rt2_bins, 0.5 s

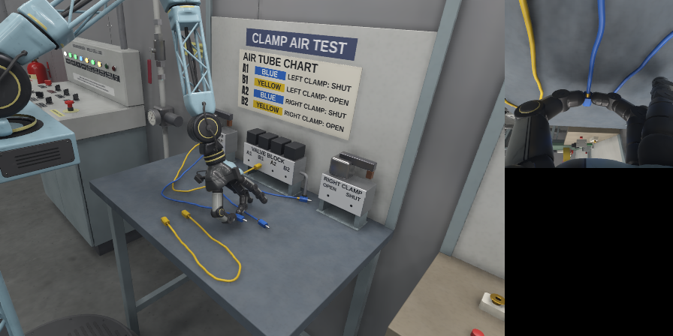R 510 -312 32, 12 -39 -91, 98 22 4, 9, tips 0 -19 157, 30 113 167, 0 13 159, -30 108 170. Camera -47 -886 577, 66 62 -43, 70 -71 5

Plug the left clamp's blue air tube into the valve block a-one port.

0 151 154 172 127 141 195 255 128 128 128 128 121 132 128 128 128 128 123 131
